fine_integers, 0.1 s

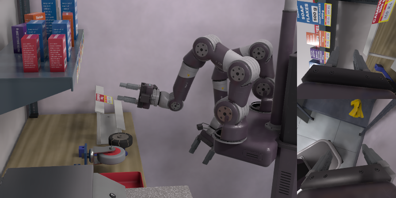R 309 -67 654, 31 41 -86, 91 -39 14, 94. L 491 300 1040, 82 55 18, 12 14 -98, 44. Base. Camera -482 1559 1542, 53 -79 -32, -83 -56 1
30910,-6670,65353,-23725,-16330,-7491,9400,49079,29989,104040,-12512,7061,-7787,4400,0,0,0

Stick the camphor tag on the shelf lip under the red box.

30894,-6658,65360,-23713,-16324,-7491,9400,51455,26016,101446,-13450,7145,-7518,4400,-10,-7,-2
